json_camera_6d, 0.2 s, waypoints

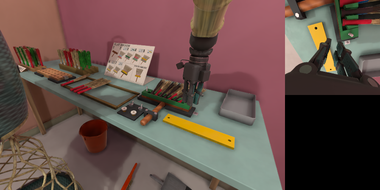R 197 16 542, -2 89 45, 90 -18 40, 19. Base. Camera 355, 2 -89 -45
{"arm": {"position": [0.197, 0.016, 0.542], "rotation": [-0.439, -0.411, 0.799, 0.898, -0.182, 0.400], "gripper": 0.019}, "base": [0.000, 0.000, 0.000]}

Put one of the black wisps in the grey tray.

{"arm": {"position": [0.200, -0.010, 0.584], "rotation": [-0.105, -0.448, 0.888, 0.994, -0.029, 0.103], "gripper": 0.019}, "base": [0.000, 0.000, 0.000]}
